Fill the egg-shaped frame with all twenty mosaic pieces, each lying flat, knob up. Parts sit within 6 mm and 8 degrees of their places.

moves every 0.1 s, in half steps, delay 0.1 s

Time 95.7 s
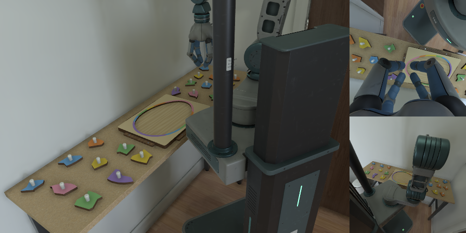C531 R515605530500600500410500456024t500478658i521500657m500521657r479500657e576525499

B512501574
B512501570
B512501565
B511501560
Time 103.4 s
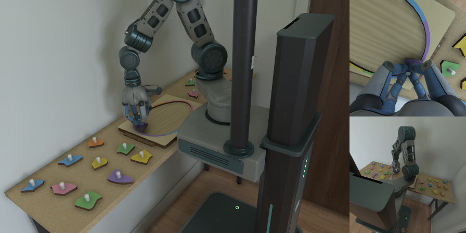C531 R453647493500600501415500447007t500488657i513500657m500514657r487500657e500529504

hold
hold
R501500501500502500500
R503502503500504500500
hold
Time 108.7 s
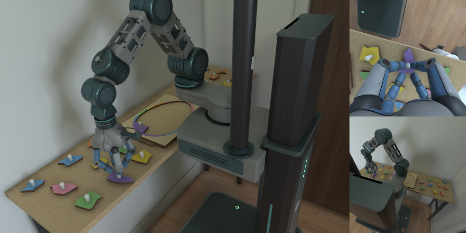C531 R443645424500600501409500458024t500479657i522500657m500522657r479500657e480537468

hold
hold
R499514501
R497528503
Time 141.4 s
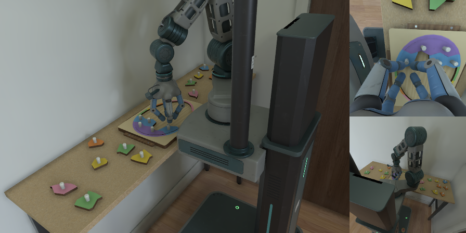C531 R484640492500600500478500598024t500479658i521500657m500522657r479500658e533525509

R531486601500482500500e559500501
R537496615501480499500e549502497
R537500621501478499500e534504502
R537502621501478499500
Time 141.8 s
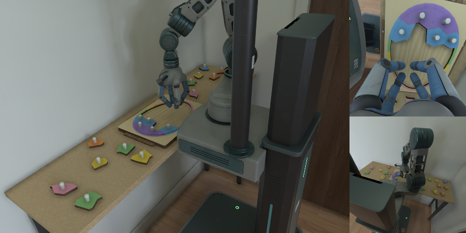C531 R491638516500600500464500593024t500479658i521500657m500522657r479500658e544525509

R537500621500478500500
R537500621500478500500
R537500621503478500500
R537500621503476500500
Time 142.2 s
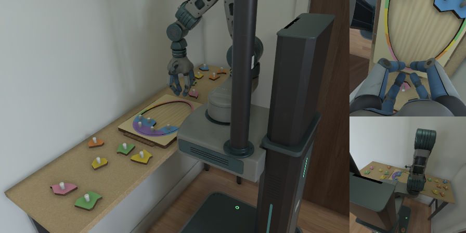C531 R499638541500600499450501587024t500479658i521500657m500522657r479500658e545526514

R535500622503476500500
R535500622501478499500
R535500619501478499500
R535500619503478500500
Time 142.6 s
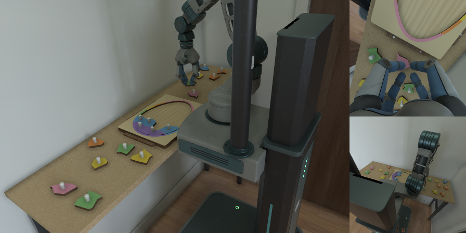C531 R507638567500600499436501577024t500479658i521500657m500522657r479500658e543529524

R534502621503478500500
R534500621503478500500
R534500621503478500500
R534500621503478500500e499544571
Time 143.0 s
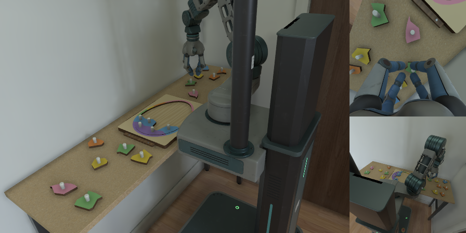C531 R515638593500600500425500566024t500479658i521500657m500522657r479500658e542535538

R534502621500478500500e500552575
R534502621500478500500e497554575
R531500621503478500500e495560575
R530502620503478500500
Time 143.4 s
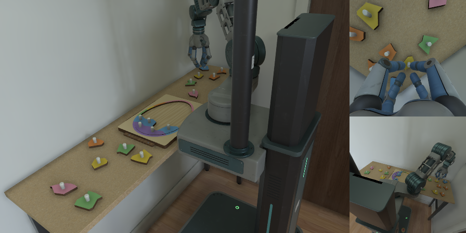C531 R523638619500600499415500553024t500479658i521500657m500522657r479500658e542547555

R529510608503480500500
R525522593503482500500
R514526566503486500500
R505524541503492500500
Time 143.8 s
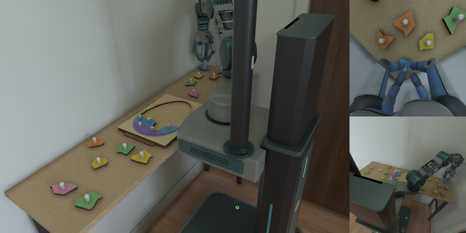C531 R529641637500600499410500543024t500479658i521500657m500522657r479500658e541559567

R499518518
R496512507
Rm500501501
hold
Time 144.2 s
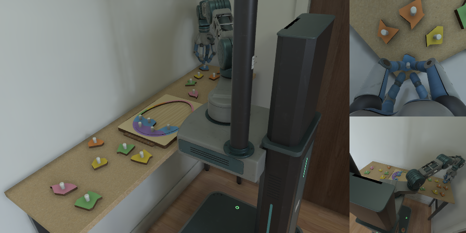C531 R530645641499600500409499541023t500479658i521500657m500521657r479500658e540566571

hold
hold
R494516500
R496530502m500502501
R496532502
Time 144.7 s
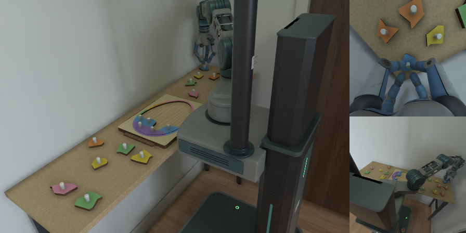C531 R530647641499600500409499541023t500479658i521500657m500520657r479500658e540567571

R496524502t500506499i496500500m500496500r506500499
R494516500t500506500m500494500r506500500
R496508499t500505500i496500501
R499502499t500505500i496500500m500494500r505500500
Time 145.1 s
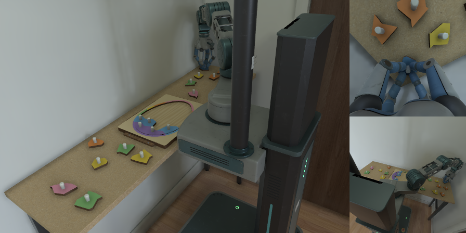C531 R529651641499600500409499541014t500484658i518500657m500517658r483500658e539568572

Rt500505500i495500500m500494500r505500500
Rt500500499i494500500m500499500r506500500
Rt500503498i497500498m500495497r503500498
Rt500506496i492500495m500490494r507500495
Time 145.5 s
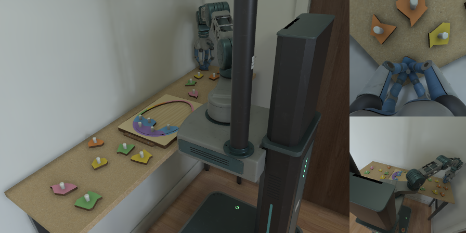C531 R529651641500600500409500541011t500485658i516500659m500515659r486500659e539568572

Rt500509496i488500493m500486492r512500493
R500498500t500509496i488500493m500486493r512500493
R500484500i488500494
R500468497
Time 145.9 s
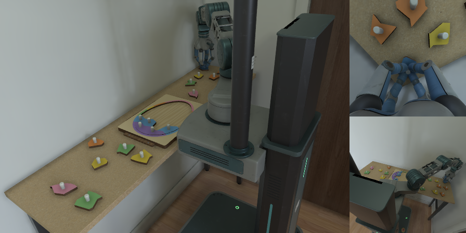C531 R529651641500600500409500541008t500486657i515500657m500514658r487500657e539568572

R495458487500502500500
R489454473499504499500
R479454450500508500500e508442460
R470462424500514500500
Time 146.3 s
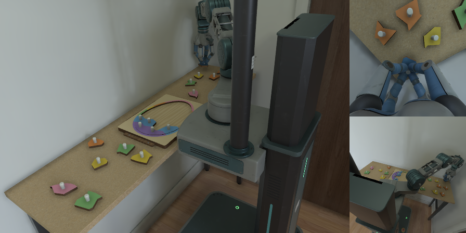C531 R528642637500600500410500543008t500487657i515500657m500514658r487500657e540559566

R467476402500518500500
R458490391500520500500
R455496385497522500500
R456498384497522500500
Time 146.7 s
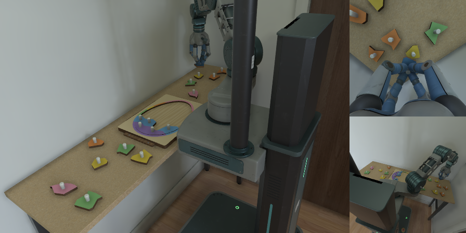C531 R520638616500600501416499554008t500487657i515500657m500514658r487500657e540543551

R456500386497520500500
R456500386499520501500e503464433
R456500386499522501500
R456498384497522500500
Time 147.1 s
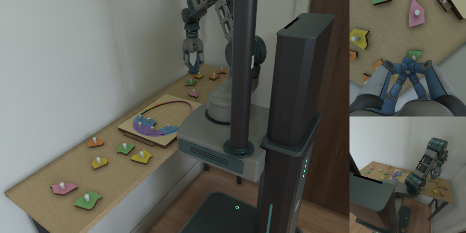C531 R511638592500600501426499567008t500487657i515500657m500514658r487500657e540534536

R455500385497520500500
R455500385497520500500
R456500386497520500500
R456500386497522500500
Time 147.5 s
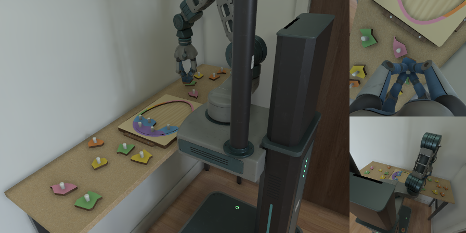C531 R501638567500600501437500578008t500487657i515500657m500514658r487500657e540529523

R455500385499522501500
R455498385499520501500
R456498386499520499500
R455500388499522499500
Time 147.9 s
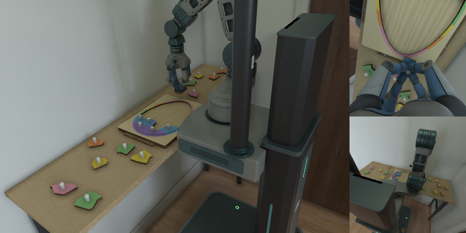C531 R492638543500600501450499587008t500487657i515500657m500514658r487500657e539526515

R455500388499522501500
R456500386499522501500e484502479
R458500385497522500500
R458500385497520500500
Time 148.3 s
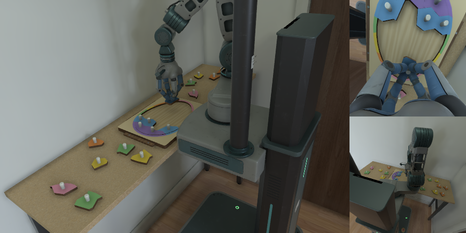C531 R483638519500600501465499593008t500487657i515500657m500514658r487500657e535525511

R457506398499518501500
R464514413499516501500
R477524437497512500500
R486530462497508500500
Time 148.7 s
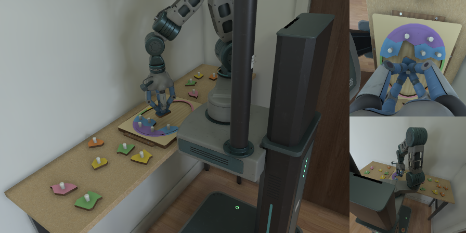C531 R475640498500600501476499597008t500487657i515500657m500514658r487500657e526527507

R493528485
R498522496
R500514500500500500500
R499508501
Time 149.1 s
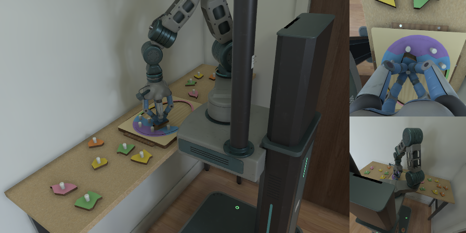C531 R474646495500600500479500598008t500487657i515500657m500514658r487500657e521528506

hold
hold
hold
R500506500500502500500
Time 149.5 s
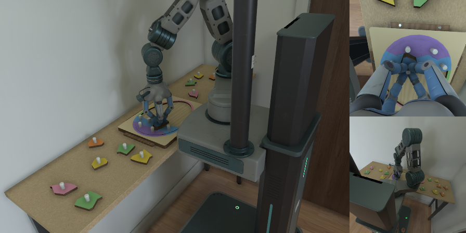C531 R473646495500600500479500598008t500487657i515500657m500514658r487500657e521528506

R500512500
R500514500500502500500
R500512500
R497508497
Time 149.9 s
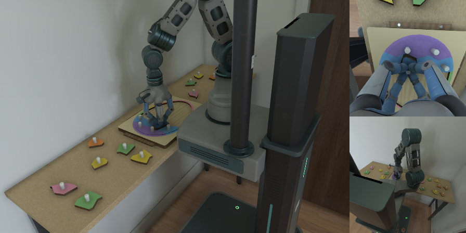C531 R473649495500600500480500598008t500487657i515500657m500514658r487500657e519529505

R494504494500502500500
R493502493
R494502492t500506498i491500496m500489495r508500496
Rt500502499i497500498m500496498r503500498
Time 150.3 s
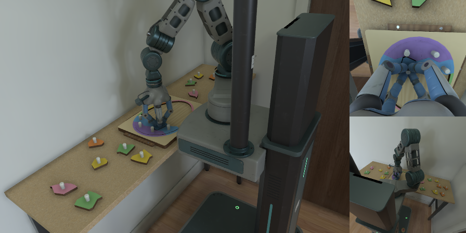C531 R472650493500600500481500598008t500486657i515500657m500514658r487500657e517529505

Rt500499500i501500500m500501500r499500500
Rt500497500i503500500m500503500r497500500
Rt500495500i505500500m500505500r495500500
Rt500493500i507500500m500508499r492500500
Rt500495500i504500500m500505499r494500500
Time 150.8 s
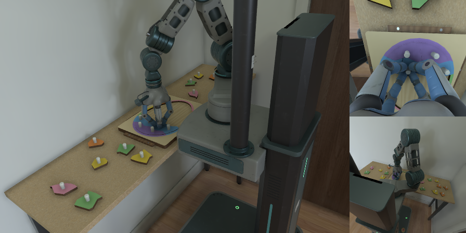C531 R472650493500600500481500598015t500483658i518500657m500517658r484500657e517529505

Ri501500500
Rr499500500
hold
hold
R500480500
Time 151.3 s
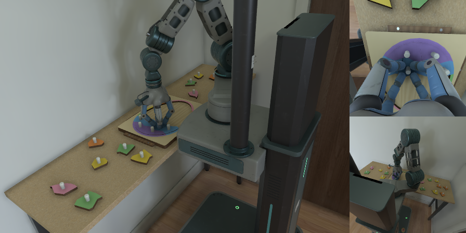C531 R472650493500600500481500598025t500478658i521500657m500522657r478500657e517529505

R499462499
R490456490500494500500
R480462478500484500500
R461470457500470500500
